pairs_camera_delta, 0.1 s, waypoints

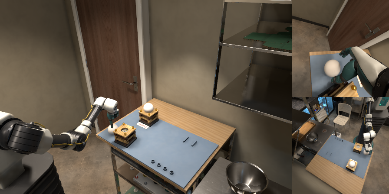R -237 175 1518, 4 88 48, -15 -47 87, 85, tips 15 -3 124, 24 97 126, 6 97 125, -10 40 66, -22 39 59. Base. Camera 983, -5 -87 -48

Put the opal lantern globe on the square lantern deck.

position x=+2 y=+14 z=+9 rotation rx=-0.2 ry=+0.3 rz=+0.4 grip=-1 thumb thumb_x=+0 thumb_y=+0 thumb_z=+0 index index_x=+0 index_y=+0 index_z=+0 middle middle_x=+0 middle_y=+0 middle_z=+0 ring ring_x=+0 ring_y=+0 ring_z=+0 little little_x=+0 little_y=+0 little_z=+0 | base forward=+0 left=+0 turn_left=+0.0
